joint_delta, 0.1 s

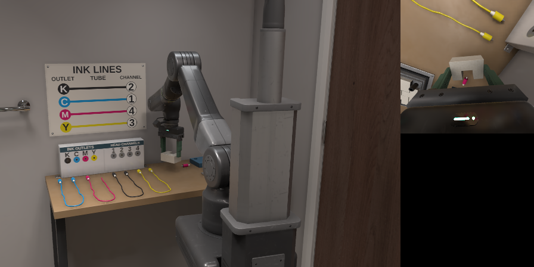R joints -7 61 50 0 69 59, 734 20 85, 0 0 -100, 78 63 0, 76. Torso joints 471. Base. Camera -938 379 569, 93 -28 -23, -28 -96 2

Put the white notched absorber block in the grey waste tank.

R531469533500498278490 B500500500
